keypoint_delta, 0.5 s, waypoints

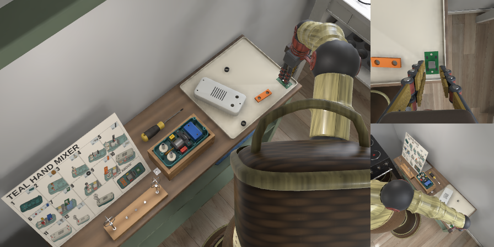R 395 1379 830, 0 100 1, 77 -1 64, 29. Base. Camera 1439, -1 91 41, 100 1 0

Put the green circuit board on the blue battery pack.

R496533501501499498501499499 B500500500
